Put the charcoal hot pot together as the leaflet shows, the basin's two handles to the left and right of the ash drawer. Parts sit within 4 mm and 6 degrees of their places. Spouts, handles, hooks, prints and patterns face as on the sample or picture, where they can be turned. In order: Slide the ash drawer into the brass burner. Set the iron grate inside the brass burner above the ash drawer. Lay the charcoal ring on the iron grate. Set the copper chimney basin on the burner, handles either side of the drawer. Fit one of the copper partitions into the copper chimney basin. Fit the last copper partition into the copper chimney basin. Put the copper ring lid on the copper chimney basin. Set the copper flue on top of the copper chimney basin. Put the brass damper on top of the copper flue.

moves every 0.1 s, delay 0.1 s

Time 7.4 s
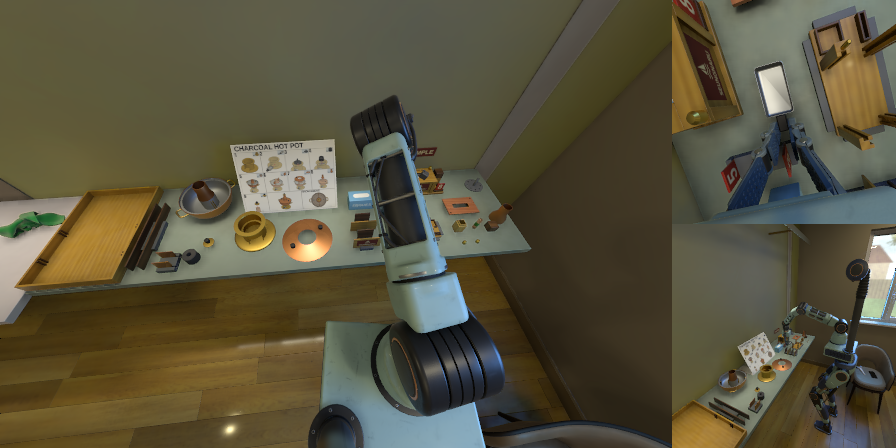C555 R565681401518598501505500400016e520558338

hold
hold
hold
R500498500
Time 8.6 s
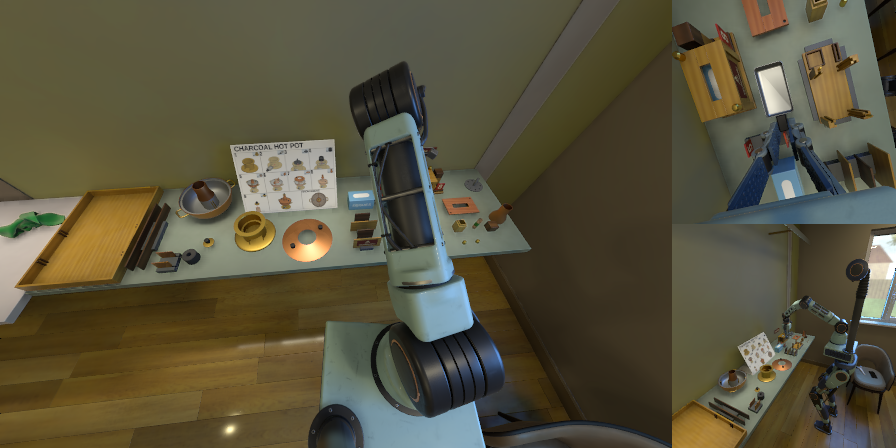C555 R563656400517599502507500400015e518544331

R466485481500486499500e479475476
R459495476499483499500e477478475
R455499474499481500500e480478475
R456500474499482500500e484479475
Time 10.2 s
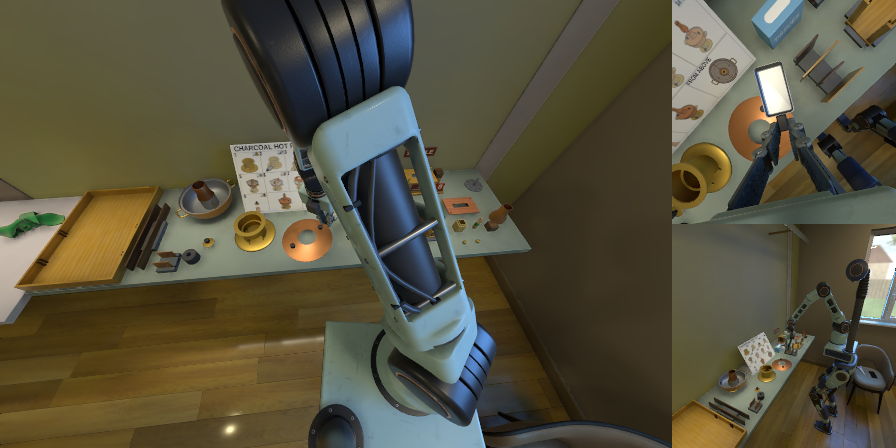C555 R489651357507598516591500460015e497515291

R456512474500482500500
R456514474500482500500
R455516473500481501500
R456516475500482501500
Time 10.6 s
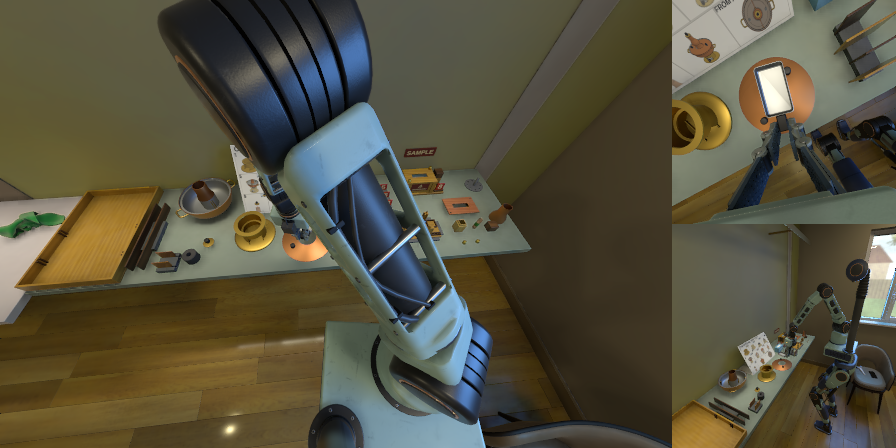C555 R467658343502598518600500490015e488517286

R457516475500482501500
R456517474500482500500
R456516474500482500500
R458516475500482500500
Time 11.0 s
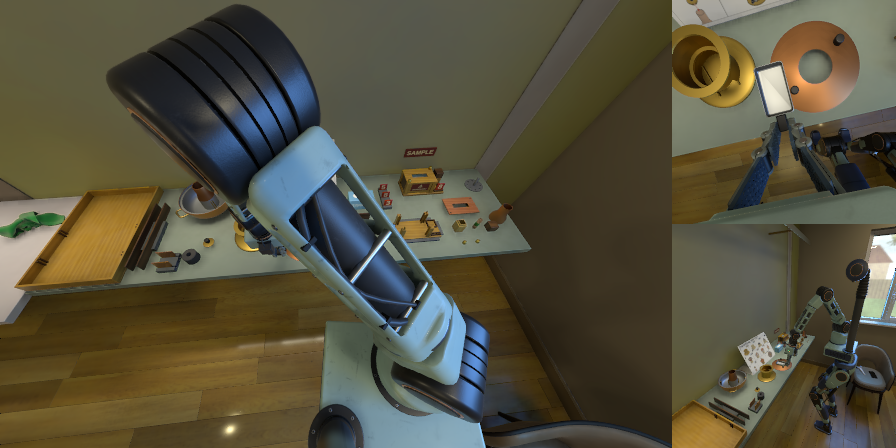C555 R449665334498598517599499514015e482521284

R466517480500485501500
R474517484500489501500
R485516491500494501500
R494513497
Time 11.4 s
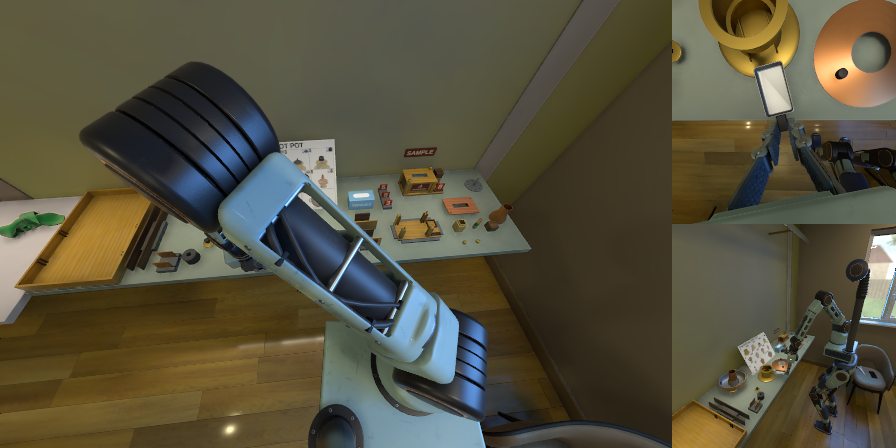C555 R436672325494598517594500534015e474528282

R499507500
R500502500500500500500
hold
hold
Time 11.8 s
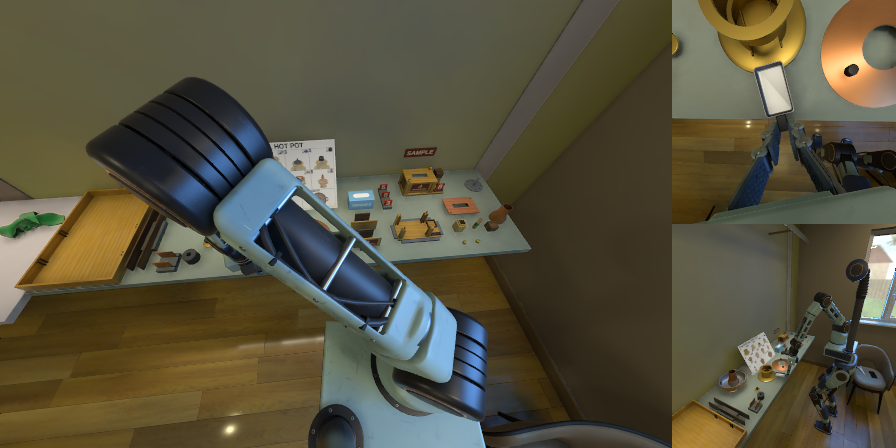C555 R435675325494598516594500535015e472530283

R499501507
R498503514500499500500
R497503518
R495502518
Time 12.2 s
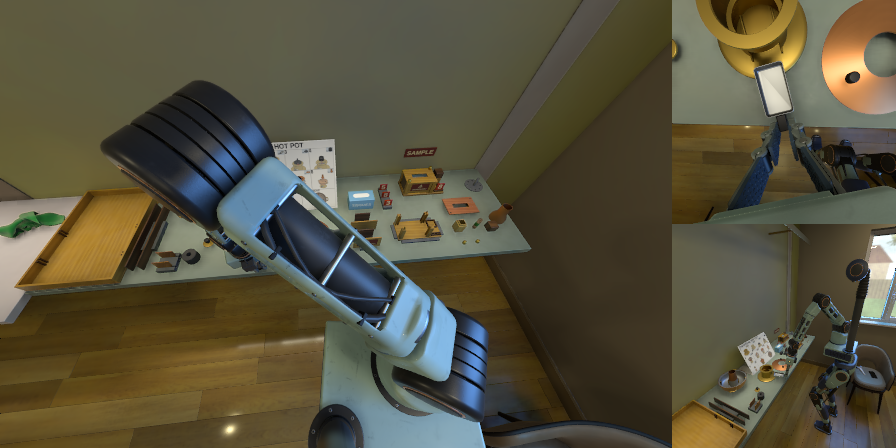C555 R434676329494599516593500536015e471531285

R495501516
R494500516
R493499520
R492499522
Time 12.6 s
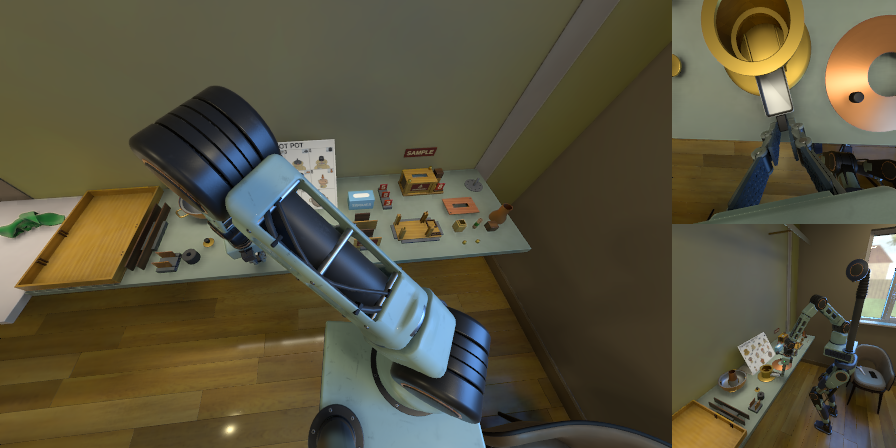C555 R432676337494599516593500536015e471534290

R491500524
R491500524
R492501520
R494502515
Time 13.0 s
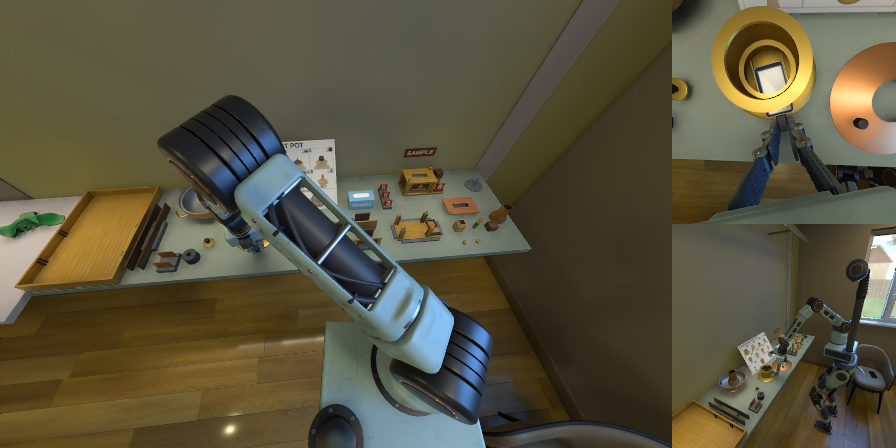C555 R428677348494599516593500536015e471540297

R497504509
R498505506
hold
R500502500
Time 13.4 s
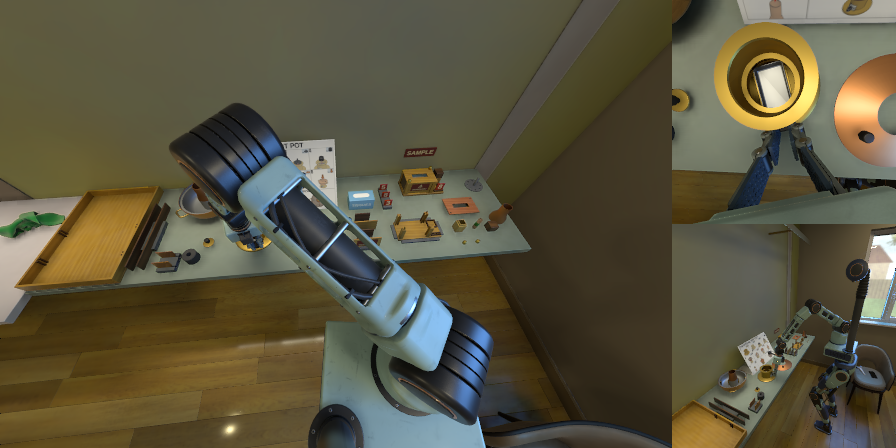C555 R427678351494598516593500536015e471542299

hold
hold
R500502500499500500516
hold
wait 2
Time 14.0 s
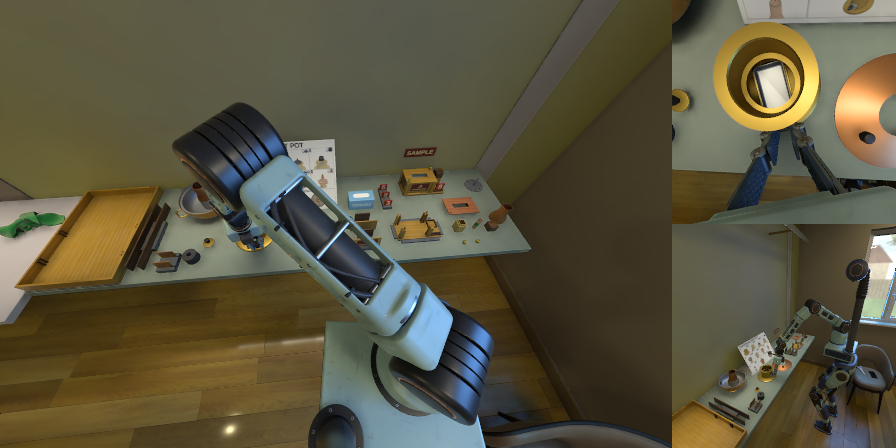C555 R427679351493599516593501536023e471542299

hold
hold
R500495499
R501487498
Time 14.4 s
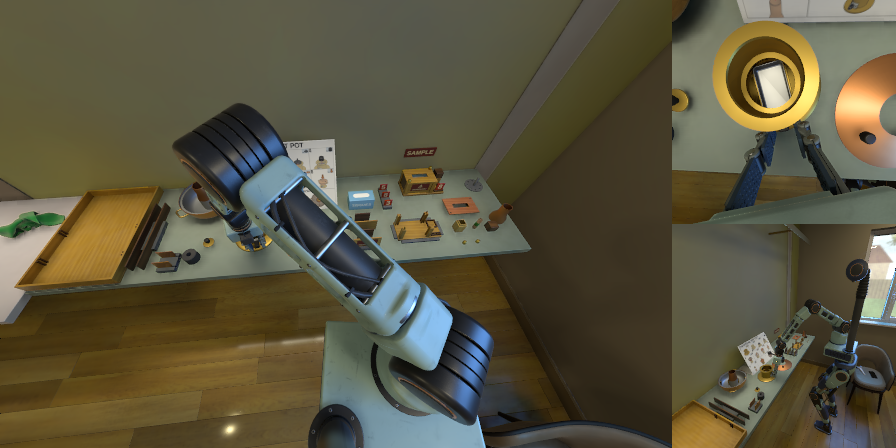C555 R427679350494599515593500536032e471542299

R502477497
R502468495
R502463494
R502463494
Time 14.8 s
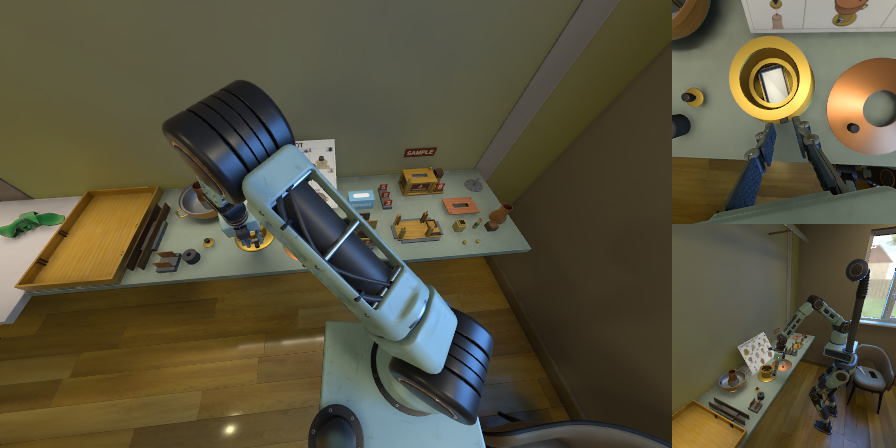C555 R427667349493599516593501536032e474536296

R502469495
R502479497
R501489498
R500496499
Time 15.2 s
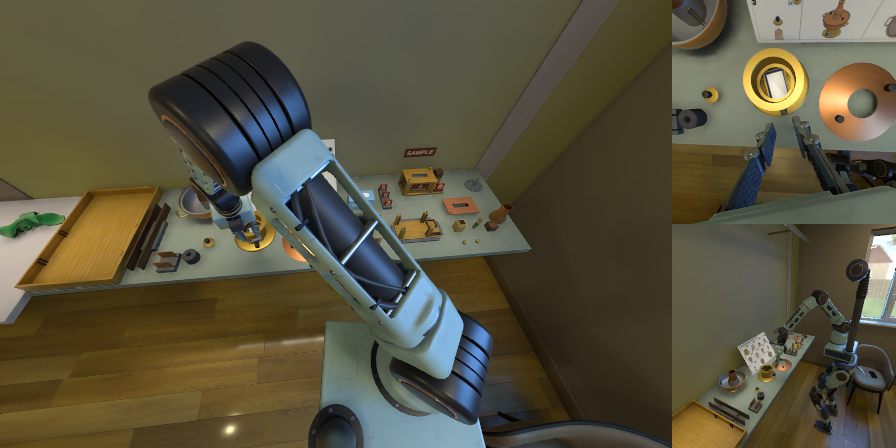C555 R428655347493599516593501536031e479527291

hold
hold
hold
B502498501
B507494503
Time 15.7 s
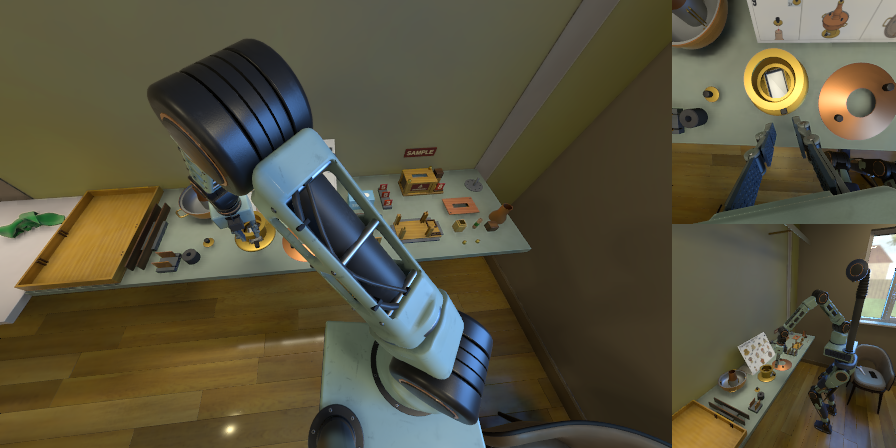C555 R428655347494599516593500536031e480527291

B515487507
B523481510
R501500501500500500500 B531475513
B535472515
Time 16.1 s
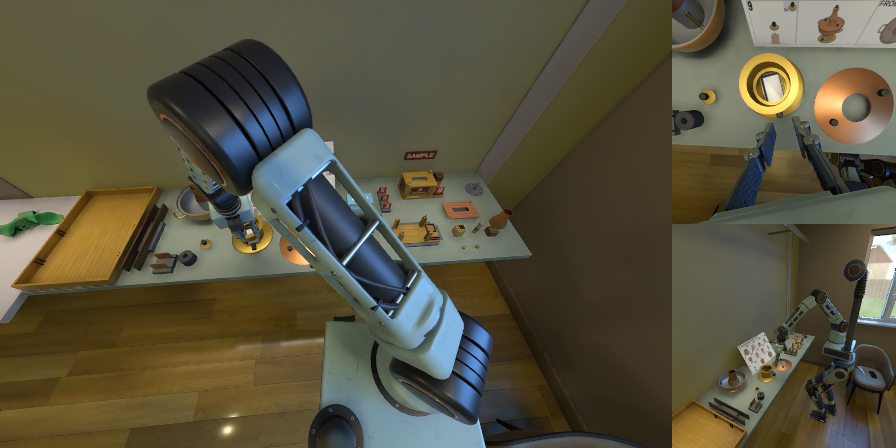C555 R428655347494599516593500536031e481527292

R500500500 B538469517
B540467517
B541467517
B538469517
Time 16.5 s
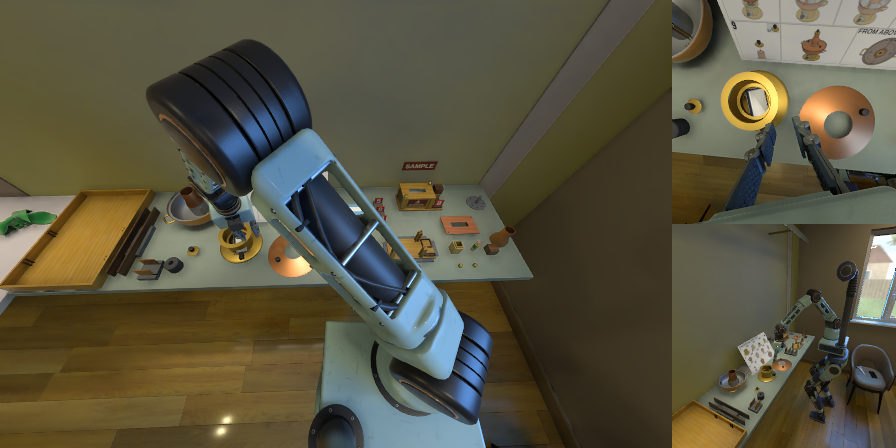C555 R428655347494599516593500536031e480527291

B535472515
B530475513
B524480511
B517486508
